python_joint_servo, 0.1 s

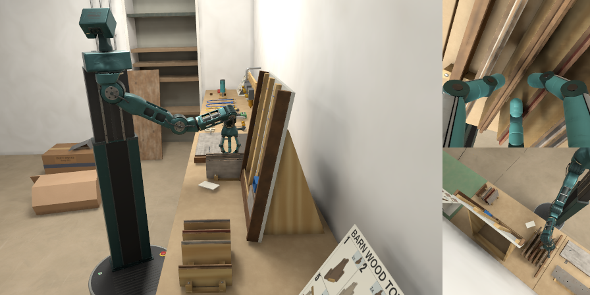R joints -77 52 54 36 -96 109, 154 563 955, 5 -2 -100, 90 -43 5, 36, tips 0 -26 152, 23 13 152, -23 13 153. Torso joints 698. Base. Camera 1666 -202 1589, -85 40 -34, 43 90 -2
arm.servo_j([-1.339, 0.908, 0.943, 0.630, -1.667, 1.907])
arm.gripper.move(0.036)
arm.move_thumb(0.000, -0.026, 0.152)
arm.move_index(0.023, 0.013, 0.152)
arm.move_middle(-0.023, 0.013, 0.153)
torso.move(0.698)
base.move(0.000, 0.000, 0.000)

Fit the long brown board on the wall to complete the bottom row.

arm.servo_j([-1.339, 0.898, 0.906, 0.628, -1.628, 1.879])
